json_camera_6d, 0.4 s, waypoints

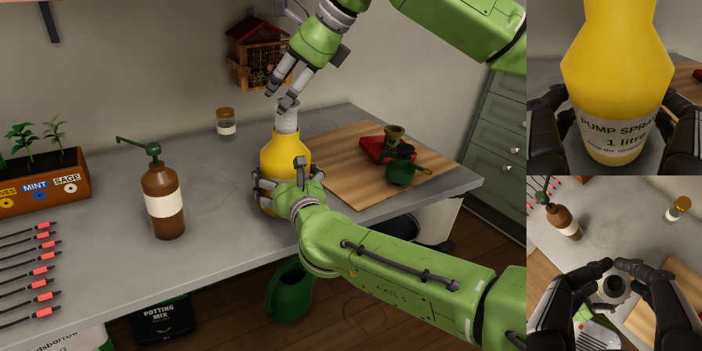R 30 -145 630, -48 60 64, 35 -53 77, 0, tips 19 -8 144, 18 7 143, -18 29 146, -18 -29 146. L 43 4 723, -19 -37 91, 98 -11 16, 91, tips 19 55 147, 18 -52 147, -18 -52 147, -18 54 147. Base. Camera 479, 0 -83 -56
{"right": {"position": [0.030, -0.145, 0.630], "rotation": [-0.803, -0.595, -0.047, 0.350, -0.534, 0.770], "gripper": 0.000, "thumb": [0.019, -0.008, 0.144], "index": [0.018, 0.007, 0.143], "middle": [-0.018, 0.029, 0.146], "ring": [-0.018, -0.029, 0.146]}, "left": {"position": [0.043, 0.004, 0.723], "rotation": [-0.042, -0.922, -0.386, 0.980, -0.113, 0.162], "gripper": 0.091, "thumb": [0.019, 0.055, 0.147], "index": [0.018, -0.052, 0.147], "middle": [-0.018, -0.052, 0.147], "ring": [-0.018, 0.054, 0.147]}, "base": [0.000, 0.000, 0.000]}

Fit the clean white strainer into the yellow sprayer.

{"right": {"position": [0.030, -0.145, 0.630], "rotation": [-0.802, -0.595, -0.047, 0.350, -0.533, 0.770], "gripper": 0.000, "thumb": [0.019, -0.002, 0.140], "index": [0.018, -0.002, 0.138], "middle": [-0.018, 0.010, 0.140], "ring": [-0.018, -0.010, 0.141]}, "left": {"position": [0.042, 0.005, 0.723], "rotation": [-0.045, -0.921, -0.387, 0.980, -0.115, 0.161], "gripper": 0.076, "thumb": [0.019, 0.022, 0.144], "index": [0.017, 0.002, 0.133], "middle": [-0.019, 0.003, 0.133], "ring": [-0.019, -0.006, 0.132]}, "base": [0.000, 0.000, 0.000]}
